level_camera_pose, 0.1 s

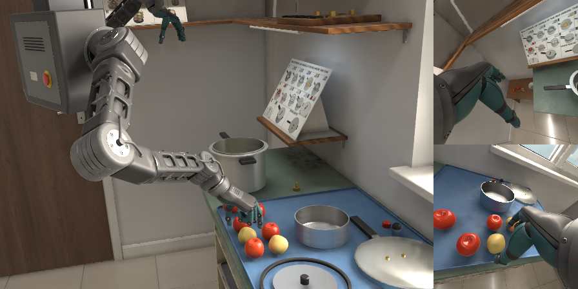R 48 608 1128, 5 98 20, 96 1 -28, 51, tips 15 1 125, 15 91 126, 6 44 74, -10 40 66. L -194 125 1858, 0 100 0, -74 0 -67, 96, tips 15 12 123, 21 -106 124, 4 -106 125, -13 -107 122. Base. Camera 687, -2 31 95, 100 6 0
R512652532505598520596501472051t500500500i500500500m500500500r500500500 L452531714500600500426500433096t500500500i500500500m500500500r500500500 B500500500

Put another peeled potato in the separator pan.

R513658534505598520596501473034t500511500i500488500 L452531715
